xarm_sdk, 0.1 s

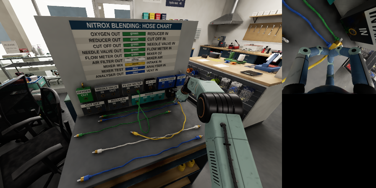R 654 -318 55, 45 -6 -89, 31 -92 22, 1, tips 0 -7 134, 6 4 128, -7 9 134. Base. Head -17 32. Camera 69 183 562, 81 -25 -53, -30 -95 0
arm.set_servo_cartesian([653.9, -318.2, 55.3, 165.9, -23.2, 24.4])
arm.set_gripper_position(6)
arm.move_thumb(0.0, -7.1, 133.8)
arm.move_index(5.6, 4.4, 128.0)
arm.move_middle(-6.5, 9.2, 134.3)
base.move(0.0, 0.0, 0.0)
head.move(-17.3, 31.7)

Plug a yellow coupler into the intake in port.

arm.set_servo_cartesian([653.7, -317.9, 55.6, 165.8, -23.4, 24.5])
arm.set_gripper_position(5)
arm.move_thumb(0.0, 8.1, 121.7)
arm.move_index(-3.6, -2.5, 120.8)
arm.move_middle(11.4, -6.7, 116.1)
base.move(0.1, 0.0, 0.0)
